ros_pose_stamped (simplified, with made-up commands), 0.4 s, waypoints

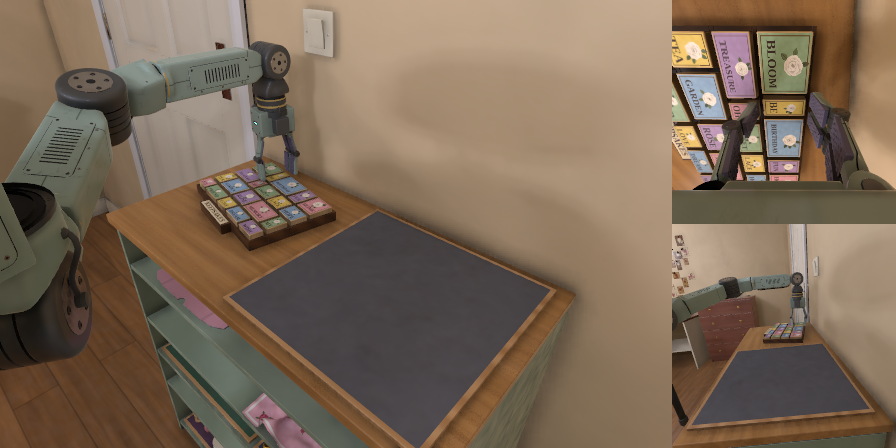R 854 160 51, -1 0 -100, 90 -44 -1, 63. Base. Camera 107 -429 494, 73 42 -53, 50 -87 0
pose: {position: {x: 0.8541, y: 0.1603, z: 0.0510}, orientation: {x: -0.848, y: -0.529, z: 0.002, w: 0.002}}
gripper: {position: 0.0632}
base: {forward: 0.0000, left: 0.0000, turn_left: 0.000}

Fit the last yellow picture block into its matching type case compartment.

pose: {position: {x: 0.8363, y: 0.1513, z: 0.0981}, orientation: {x: -0.848, y: -0.529, z: 0.001, w: 0.001}}
gripper: {position: 0.1032}
base: {forward: -0.0001, left: 0.0000, turn_left: 0.000}
